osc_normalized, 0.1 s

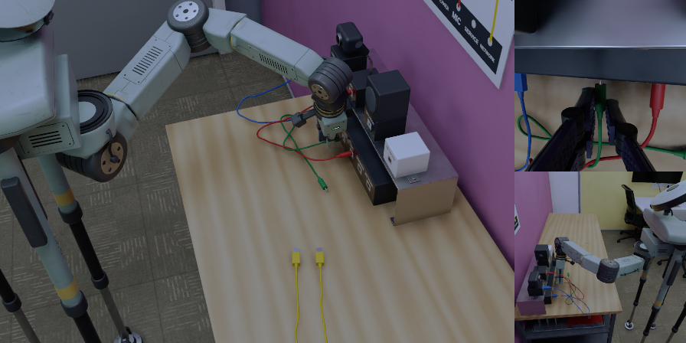R 748 26 45, 10 31 -94, 3 -95 -31, 11. Base. Camera 388 -1043 1081, 12 69 -71, 97 -23 -6

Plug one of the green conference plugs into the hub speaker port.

[0.005, -0.001, -0.001, 0.000, 0.000, 0.000, 1.00, 0.000, 0.000, 0.000]
